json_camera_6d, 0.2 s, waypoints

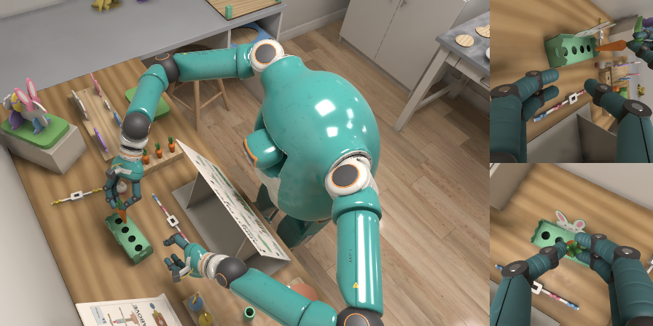R -348 114 1023, -29 89 34, -91 -37 17, 8, tips 0 -13 145, 12 12 146, -12 12 147. L -204 242 997, -74 -4 67, -17 -95 -25, 30, tips 0 24 146, 12 -23 146, -12 -23 146. Base. Camera 1899, 7 -58 -81
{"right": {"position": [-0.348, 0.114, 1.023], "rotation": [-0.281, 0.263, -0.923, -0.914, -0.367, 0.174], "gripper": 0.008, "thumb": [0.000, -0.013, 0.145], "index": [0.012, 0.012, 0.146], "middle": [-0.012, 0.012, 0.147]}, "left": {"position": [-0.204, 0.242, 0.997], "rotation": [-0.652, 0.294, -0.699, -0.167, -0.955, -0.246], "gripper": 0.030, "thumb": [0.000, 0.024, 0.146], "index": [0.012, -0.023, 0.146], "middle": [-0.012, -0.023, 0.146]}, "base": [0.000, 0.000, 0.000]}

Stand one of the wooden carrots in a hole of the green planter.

{"right": {"position": [-0.316, 0.150, 1.006], "rotation": [-0.222, 0.285, -0.933, -0.942, -0.308, 0.130], "gripper": 0.000, "thumb": [0.000, -0.010, 0.144], "index": [0.012, 0.010, 0.146], "middle": [-0.012, 0.010, 0.146]}, "left": {"position": [-0.204, 0.243, 0.998], "rotation": [-0.653, 0.295, -0.698, -0.168, -0.954, -0.246], "gripper": 0.030, "thumb": [0.000, 0.024, 0.146], "index": [0.012, -0.022, 0.146], "middle": [-0.012, -0.022, 0.147]}, "base": [0.000, 0.000, 0.000]}
